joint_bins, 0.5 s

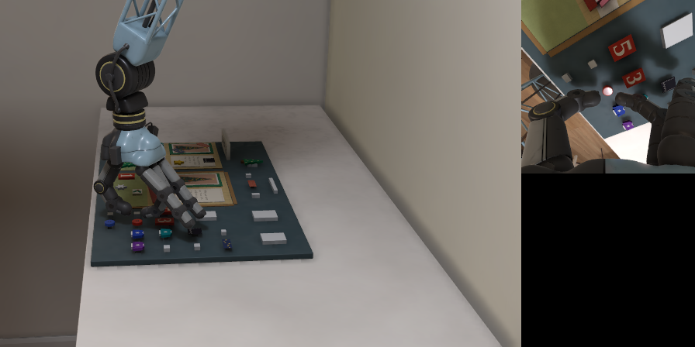R joints 15 79 14 124 32 -29 -5, 446 2 890, 5 -3 -100, 80 -60 6, 22, tips 0 -24 158, 30 119 162, 0 22 160, -30 124 157. Torso joints 902. Camera 248 -1532 1542, 26 90 -34, 96 -27 3

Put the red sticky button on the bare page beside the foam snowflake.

128 130 128 126 127 128 128 37 128 128 128 128 128 128 128 128 128 128 128 128 128
